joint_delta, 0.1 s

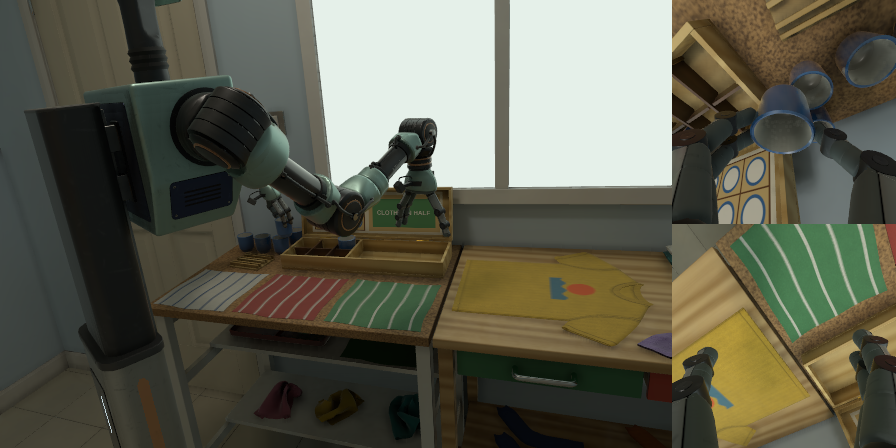R joints 44 -14 71 -11 -116 -85, 607 -129 205, 0 0 -100, 0 100 0, 126, tips 0 -75 146, 12 74 147, -12 74 147. L joints 16 39 88 40 -88 -97, 549 460 132, 29 -3 -96, 10 99 0, 51, tips 0 34 145, 12 -33 146, -12 -35 146. Torso joints 784. Base. Camera -257 -913 599, 57 76 -30, 77 -62 -10

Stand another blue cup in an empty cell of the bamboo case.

R500500499500500500500 L535441488456472457485t500484496i500513497m500513498 B500500500
